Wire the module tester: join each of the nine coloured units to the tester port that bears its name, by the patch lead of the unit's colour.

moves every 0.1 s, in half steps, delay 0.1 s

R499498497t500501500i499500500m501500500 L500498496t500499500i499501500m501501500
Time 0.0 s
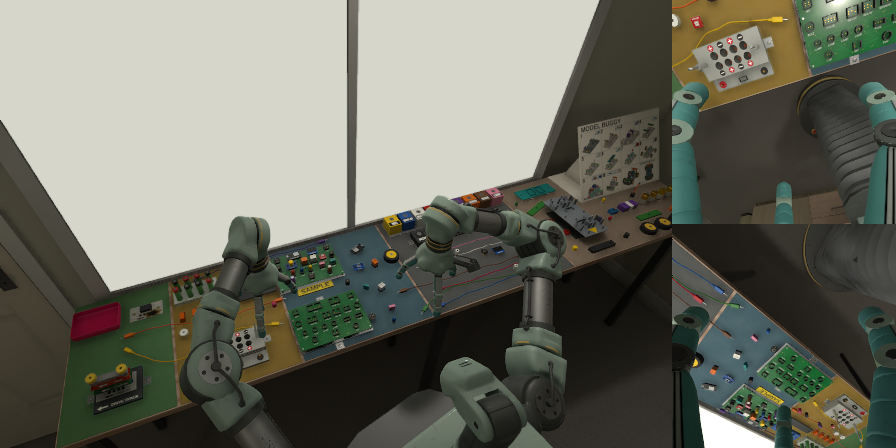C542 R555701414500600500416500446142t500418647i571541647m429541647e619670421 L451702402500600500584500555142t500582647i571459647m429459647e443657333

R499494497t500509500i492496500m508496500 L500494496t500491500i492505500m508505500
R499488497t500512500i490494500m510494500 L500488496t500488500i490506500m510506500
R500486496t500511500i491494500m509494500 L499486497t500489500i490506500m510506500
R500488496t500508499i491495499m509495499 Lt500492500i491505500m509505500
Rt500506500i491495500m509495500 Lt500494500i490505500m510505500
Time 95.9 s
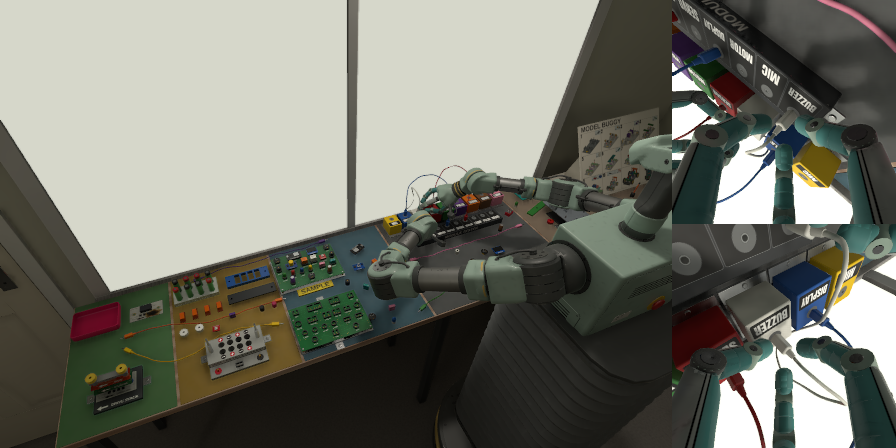C542 R582750555435571529435429528027t500479647i519511646m482511646e686705512 L573756526516572567483569430026t500521647i519489646m481489647e531707425

R560422474500496493500 L490426443493502503500
R573410465500494488500e566440533 L489414430490504505500
R585418453499490478500 L489414421482506510500
R594434442498486468500 L492424416476510513500
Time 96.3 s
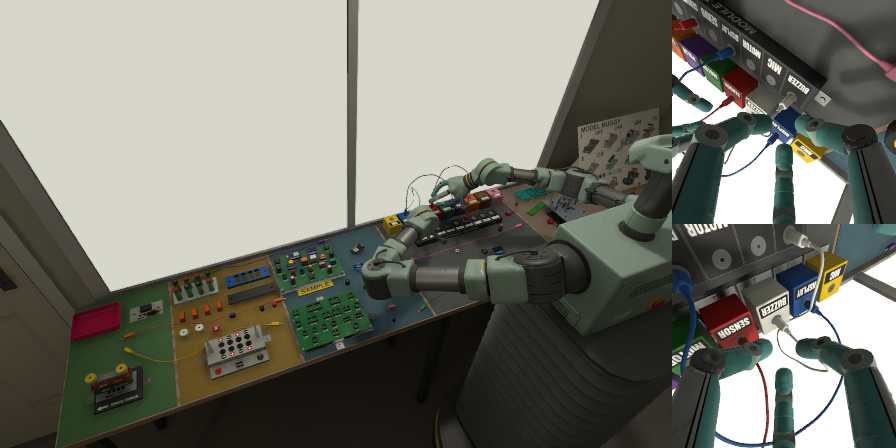C542 R591738550438573528431432526027t500479647i518511646m482511646e695700516 L571745517515575565482566428026t500521647i519490646m482490647e526700420

R594466433498482461500 L498450422466512517500
R589488430498480457500 L503474429463514519500
R585504430497478454500 L506492436460514520500
R580510429497478454500 L508500440460514520500
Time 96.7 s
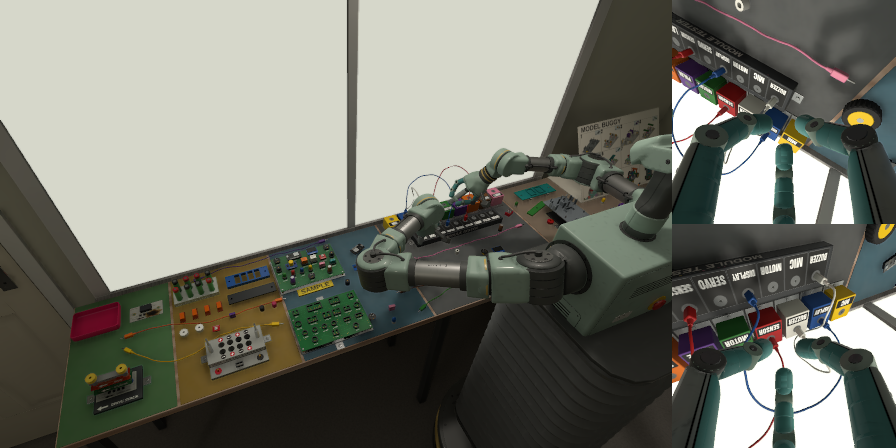C542 R606733540452585522417448519027t500479647i518511646m482511646e704688520 L570738504511586550471551419026t500521647i519490646m482490647e522689417

R582510430497480454500 L507502441460514520500
R581512428497480454500 L509502442460514520500
R581510428497480454500 L510502441459514522500
R581512428497480454500 L510502441459514522500
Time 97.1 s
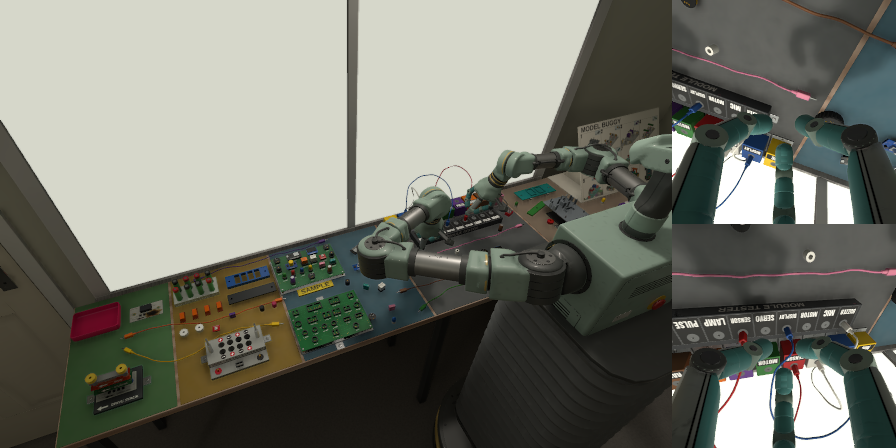C542 R620735528473595517405471510027t500479647i518511646m482511646e706680522 L571739494504596529460528413026t500521647i519490646m482490647e522683423

R580512429497480454500 L510502441459514522500
R580512429499480455500 L509502442460514520500
R579512428499480455500 L509502442460512520500
R579512428499480455500 L507502441460512520500
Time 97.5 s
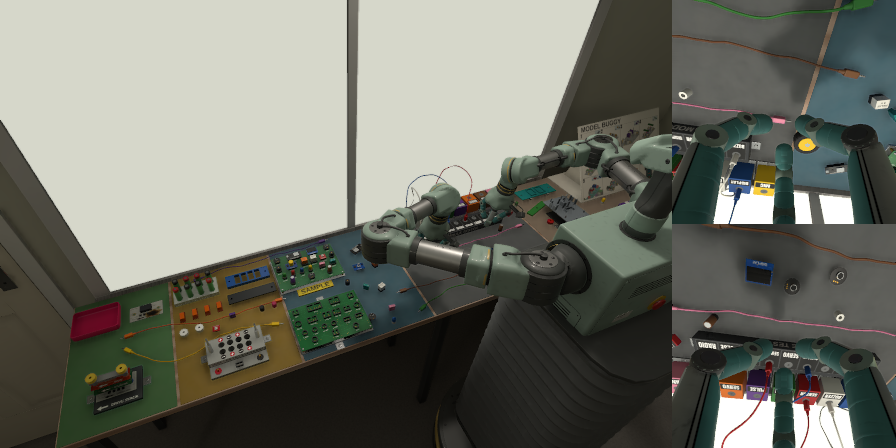C542 R633738517495599514400495499027t500479647i518511646m482511646e705671522 L572740484494600507451503413026t500521647i519490646m482490647e524677430

R580512429497480454500 L507504441460514520500
R580512429497480454500 L508504440460514520500
R581512428497480454500e453476493 L508506440460514520500
R580518427499480455500 L508510440461514521500
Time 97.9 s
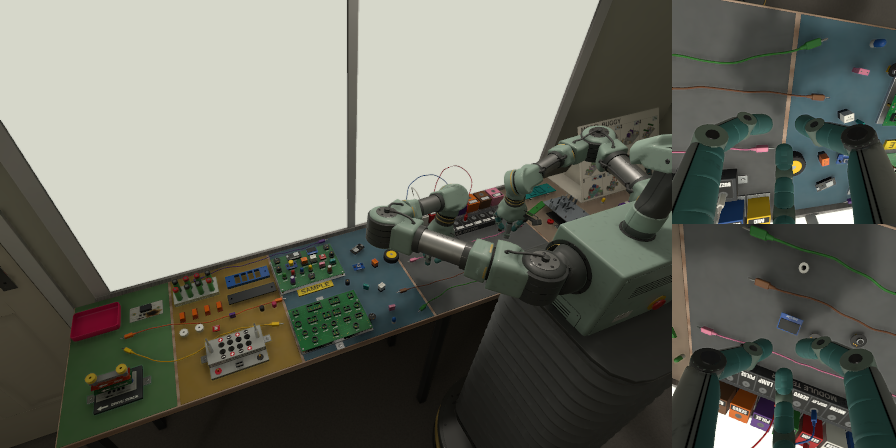C542 R646740505519597514403520487027t500479647i518511646m482511646e699664522 L572741473483597485446478419026t500521647i519490646m482490647e528671438

R579534428498480457500 L509528435461512521500
R576554432498480457500 L506550431463512519500
R567572443498484464500 L505570433469510516500
R557580453500486469500 L504578439474508512500e522562525
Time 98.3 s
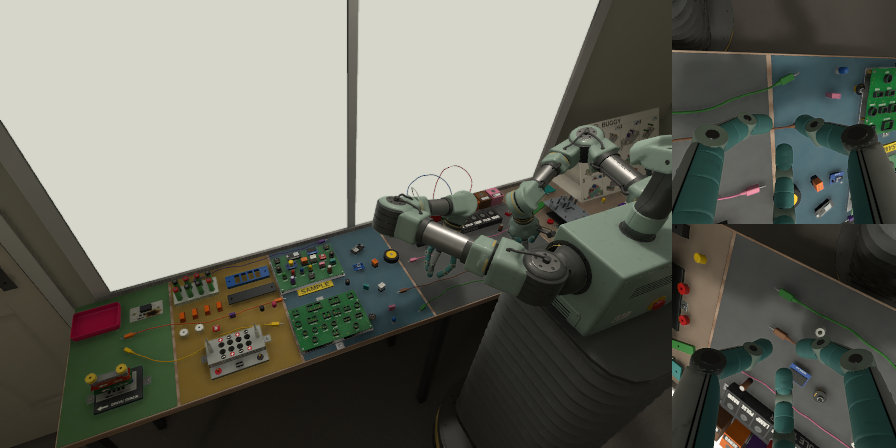C542 R659746494540590517413543476027t500479647i518511646m482511646e690663520 L573746462470589467444455430026t500521647i519490646m482490647e533670446

R541572467499490478500 L503568453483506509500e517560515
R529554475499494486500 L505550465487504506500e510552506
R517532487 L502528480e507528504
Le503514502
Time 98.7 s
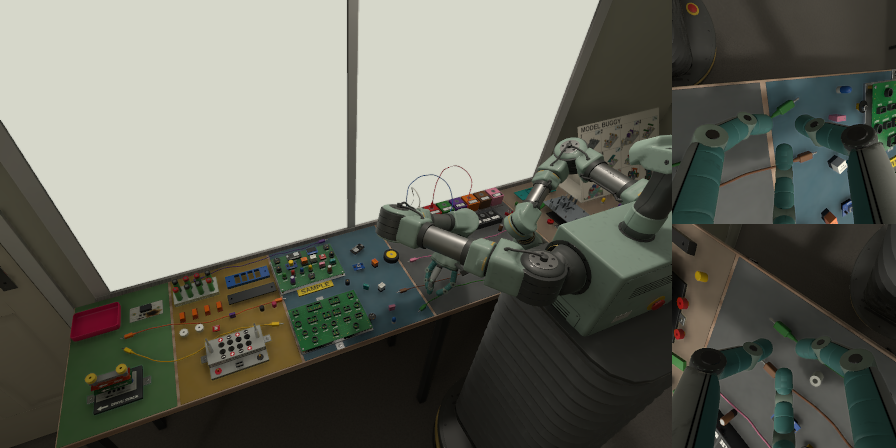C542 R666757489550584519421554471027t500479647i518511646m482511646e682673519 L572757455464584459444445437026t500521647i519490646m482490647e536679450

R505504496
R502498497500500500500
R501496498
hold
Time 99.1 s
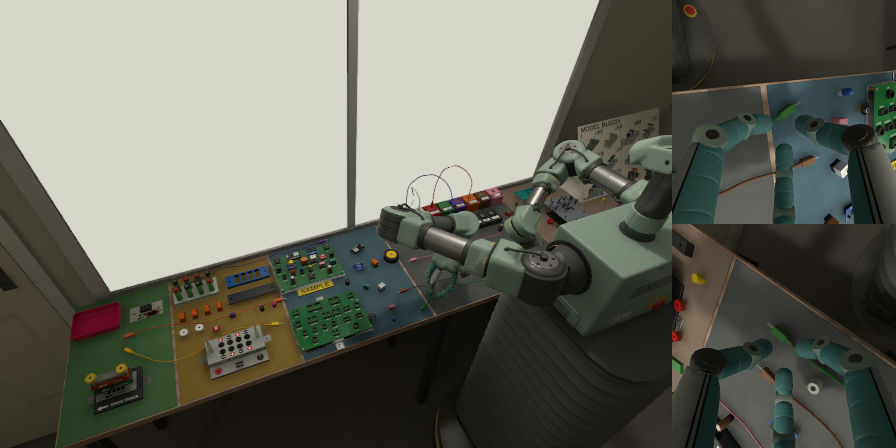C542 R667758488551584519421554471027t500479647i518511646m482511646e682675518 L573758454464583458445445438026t500521647i519490646m482490647e537680450

R504500500501500498500 L500500496499502502500
R510504503501500494500 L495504492497504505500
R516512508503500488500 L489512487493506508500
R525518513507502481500 L481520481488510512500
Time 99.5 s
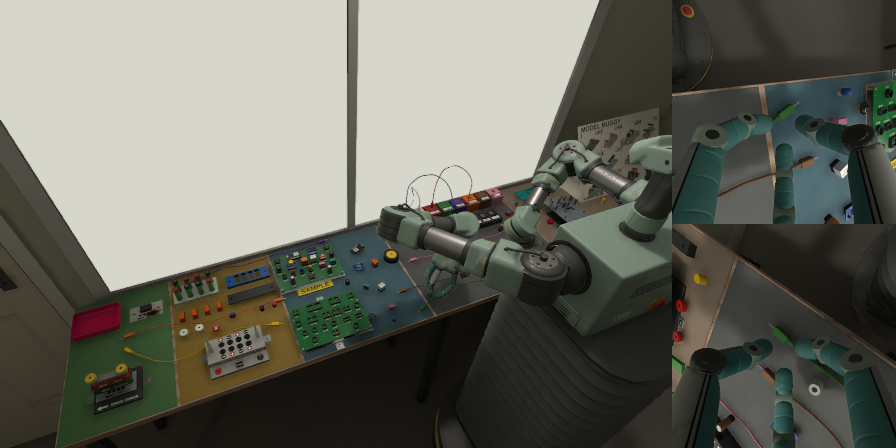C542 R668759489552583519422556472027t500479647i518511646m482511646e681674518 L572758454462583458444444439026t500521647i519490646m482490647e537680450

R528524515508502479500e485524493 L477528479486512515500
R528526515507502481500 L477530479486512515500
R522528511504502486500 L484530483491508511500
R515528507503502490500 L490528489494504506500
